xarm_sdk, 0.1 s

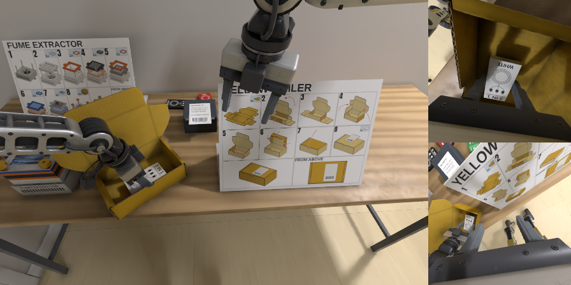R 436 -78 282, 10 7 -99, -38 -92 -11, 70. L 454 190 32, 14 -19 -97, 80 61 0, 54. Base. Head -2 47. Camera 120 -3 532, 68 -3 -73, -4 -100 0
right.set_servo_cartesian([436.4, -78.0, 282.1, -174.0, -3.4, -22.9])
right.set_gripper_position(542)
left.set_servo_cartesian([454.4, 190.1, 32.4, -179.7, 13.9, 127.3])
left.set_gripper_position(417)
base.move(0.0, 0.0, 0.0)
head.move(-2.3, 47.0)

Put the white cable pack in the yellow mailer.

right.set_servo_cartesian([436.3, -78.5, 282.0, -173.9, -3.5, -22.9])
left.set_servo_cartesian([454.4, 191.1, 22.4, -180.0, 14.1, 127.4])
left.set_gripper_position(400)
